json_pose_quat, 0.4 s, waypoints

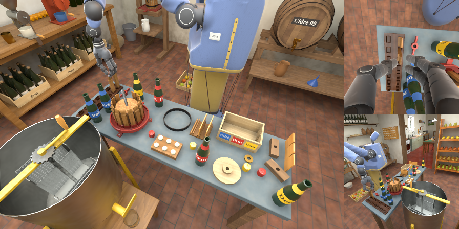R 369 -702 183, 1 3 -100, 27 96 3, 19, tips 0 -22 177, 15 20 179, -15 20 178. Base. Camera 1216 -144 824, -65 -10 -75, -17 99 1
{"arm": {"position": [0.369, -0.702, 0.183], "rotation": [0.004, 0.137, 0.990, 0.015], "gripper": 0.019, "thumb": [0.000, -0.022, 0.177], "index": [0.015, 0.020, 0.179], "middle": [-0.015, 0.020, 0.178]}, "base": [0.000, 0.000, 0.000]}

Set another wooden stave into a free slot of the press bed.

{"arm": {"position": [0.369, -0.705, 0.148], "rotation": [0.000, 0.133, 0.991, 0.020]}}
